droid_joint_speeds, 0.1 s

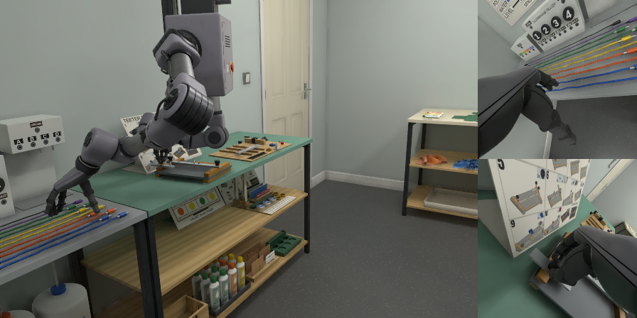R joints -11 -4 110 -42 -102 92, 305 -358 77, 1 0 -100, -18 -98 0, 18, tips 14 30 124, 22 63 125, 5 63 124, -12 42 56, -28 40 51. L joints -47 62 130 7 -43 56, 320 390 133, 0 0 -100, -100 0 0, 96, tips 15 12 123, 26 -105 124, 5 -106 125, -16 -106 122, -40 -102 103. Torso joints 638. Base. Camera -267 1375 541, 11 -96 -26, -99 -10 -4

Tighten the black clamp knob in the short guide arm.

[0.00, 0.02, 0.02, 0.05, -0.01, -0.05, 0.96, -0.007, -0.051, 0.012, 0.005, 0.022, 0.005, 0.000, 0.015, 0.002, 0.000, 0.000, 0.000, 0.000, 0.000, 0.000, 0.00, 0.00, 0.00, 0.00, 0.00, 0.00, 0.00, 0.000, 0.000, 0.000, 0.000, 0.000, 0.000, 0.000, 0.000, 0.000, 0.000, 0.000, 0.000, 0.000, 0.000, 0.000, 0.000, 0.000, 0.000, 0.00]
